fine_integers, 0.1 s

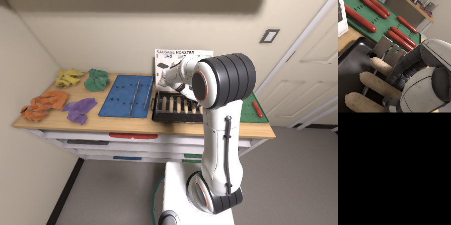R 565 20 908, 0 -14 -99, 1 -99 14, 24, tips 21 44 176, 34 90 178, 9 90 178, -15 61 79, -31 60 72. Base. Head 3 53. Camera 16 161 1535, 60 3 -80, 5 -100 0
56528,1954,90788,30025,81,-14,2389,2136,4445,17639,3354,8970,17799,921,8958,17806,-1457,6103,7904,-3130,5971,7185,0,0,0,515,9262

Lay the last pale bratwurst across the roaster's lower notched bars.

56527,2024,91202,30023,85,-6,2710,2136,4245,17639,3354,9170,17800,920,9077,17789,-1449,6081,7908,-3040,5883,7219,4,11,0,515,9262
